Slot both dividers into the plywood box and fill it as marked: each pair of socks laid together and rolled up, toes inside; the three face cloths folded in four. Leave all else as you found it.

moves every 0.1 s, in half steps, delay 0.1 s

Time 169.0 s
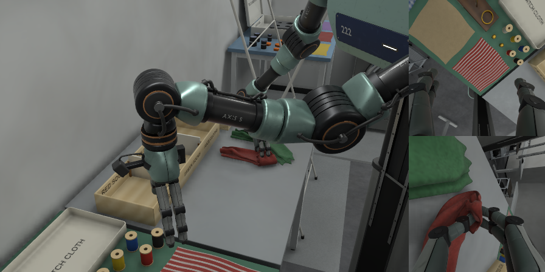C530 R548693548519557420514418445001t500491645i512509646m488509646e576596567 L477624392500600500467500594126t500575645i512426647m488426647e553584405

Ri500499500
hold
hold
R503498500503500500500
R503498500507500502500
R501498502511500504500t500500499m500499500
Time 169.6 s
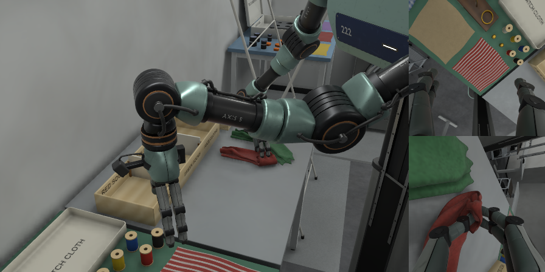C530 R549694549519559421514419443001t500491646i512509647m488509647e577595568 L476624392500600500467500594126t500575645i512426647m488426647e553584405

R502496499514500504500t500498500i500501500m500501500
R502496499519500505500m500502500
R502496499524500506500t500497500i500502500
R502496499526500507500t500498500
R503496497526500507500m500501500
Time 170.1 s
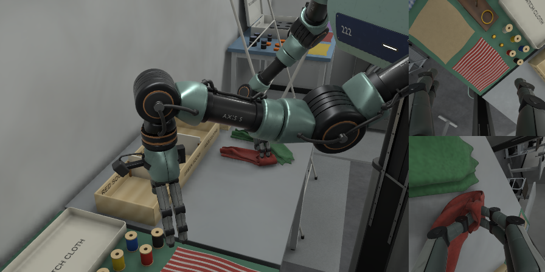C530 R548694549516573434518432429006t500488645i512511647m488511647e585587576 L476624392500600500467500594126t500575645i512426647m488426647e553584405

R504496499526500507500m500501500
R503496497526500507500t500499500i500501500m500502500
R502496499525500508500m500501500
R502498499524500506500t500498500i500502500m500502500
R503498500522500505500
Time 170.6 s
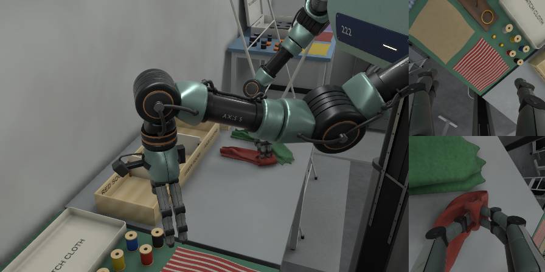C530 R548694549512587452521450416009t500487646i512512647m488512647e590580581 L476624392500600500467500594126t500575645i512426647m488426647e553584405

R503498500521502506500t500497500i500503500m500503500
R503498500518502506500
R503498500519500505500t500496500i500504500m500504500
R501498502519500505500
R501498502519500505500t500497500i500503500m500503500
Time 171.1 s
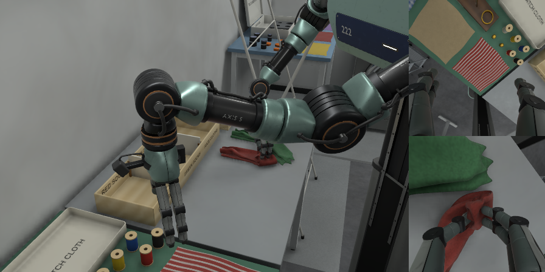C530 R548694550507595471523470407018t500482646i512517647m488517647e593577582 L476624392500600500467500594126t500575645i512426647m488426647e553584405

R502498499519500505500t500498500i500502500m500502500
R502498499519500505500t500497500i500503500m500503500
R503498500521500506500t500498500m500502500
R503496497522500505500t500498500m500502500
R505496496525500505500
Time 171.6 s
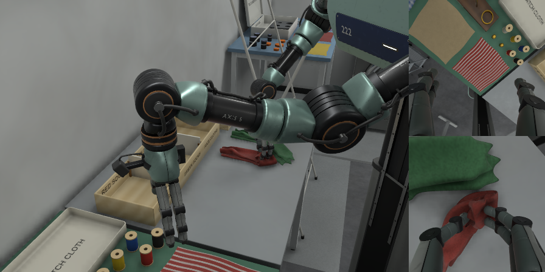C530 R548694551502599489524489403025t500479646i512520647m488520647e597578580 L476624392500600500467500594126t500575645i512426647m488426647e553584405

R503496495529500507500t500499500i500501500m500501500
R503496495530500509500
R502494493533500509500t500499500i500501500m500501500
R502494493536500509500
R504492492536500509500t500499500i500501500m500501500
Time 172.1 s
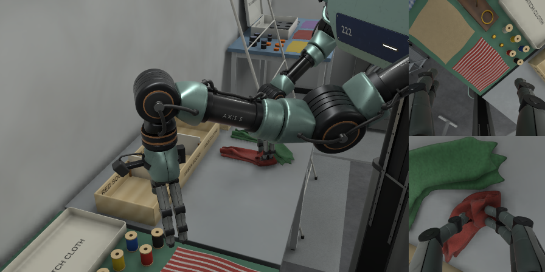C530 R548693550495598518523519405027t500477646i512521647m488522647e608587568 L476624392500600500467500594126t500575645i512426647m488426647e553584405

R504492492536500509500
R504492492533498509500
R503492495529498507500
R503494495525500505500
R502496496517500504500
